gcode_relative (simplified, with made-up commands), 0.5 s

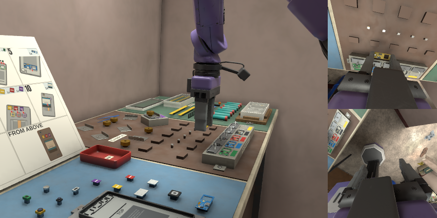R 337 -256 308, 0 0 -100, 0 -100 0, 94. L 490 119 61, 0 0 -100, 56 -83 0, 45. Base. Camera -70 591 252, 83 -52 -21, -52 -85 3

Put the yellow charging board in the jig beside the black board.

T2 G91 G1 X13.1 Y-113.3 Z-0.4 A0.0 B0.0 C0.0 S41.4
